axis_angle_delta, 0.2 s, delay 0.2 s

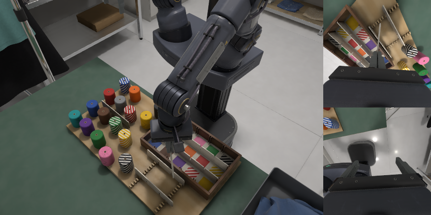R 281 -301 261, 0 0 -100, 0 -100 0, 110. L 530 328 132, 0 0 -100, 80 -60 0, 1. Base. Camera 806 611 780, -43 -49 -76, -75 66 -1

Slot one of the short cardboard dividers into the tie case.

right position: 0.0 0.0 0.0; rotation: -0.06 -1.00 0.02 0.1
left position: -2.9 -0.8 0.0; rotation: 0.00 0.00 -1.00 17.6; gripper: 0.0
base: 0.0 0.0 0.0
